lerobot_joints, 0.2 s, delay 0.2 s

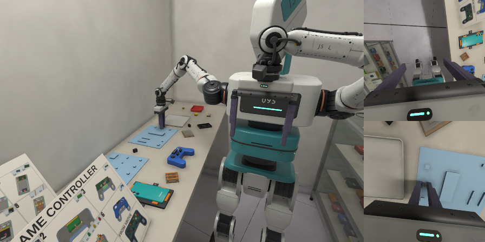R joints 61 139 -134 73 -34 46 -12, -206 -677 23, 0 0 -100, 100 4 0, 21. L joints 125 10 -90 87 124 -98 80, 373 -15 348, 0 0 -100, 0 -100 0, 128. Torso joints 405. Base. Camera 931 3 611, -84 -39 -38, -41 91 -1
{"right_j1.pos": 60.9, "right_j2.pos": 139.3, "right_j3.pos": -134.2, "right_j4.pos": 72.9, "right_j5.pos": -34.1, "right_j6.pos": 46.2, "right_j7.pos": -12.3, "right_grip.pos": 16, "left_j1.pos": 124.8, "left_j2.pos": 9.6, "left_j3.pos": -89.5, "left_j4.pos": 86.9, "left_j5.pos": 124.1, "left_j6.pos": -97.6, "left_j7.pos": 79.8, "left_grip.pos": 100, "t1.pos": 405.2, "forward.pos": 0.0, "left.pos": 0.0, "turn_left.pos": 0.0}

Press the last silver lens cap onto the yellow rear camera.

{"right_j1.pos": 59.7, "right_j2.pos": 139.8, "right_j3.pos": -133.3, "right_j4.pos": 73.4, "right_j5.pos": -33.8, "right_j6.pos": 46.7, "right_j7.pos": -12.4, "right_grip.pos": 9, "left_j1.pos": 124.8, "left_j2.pos": 9.6, "left_j3.pos": -89.5, "left_j4.pos": 86.9, "left_j5.pos": 124.1, "left_j6.pos": -97.6, "left_j7.pos": 79.8, "left_grip.pos": 100, "t1.pos": 405.3, "forward.pos": 0.0, "left.pos": 0.0, "turn_left.pos": 0.0}
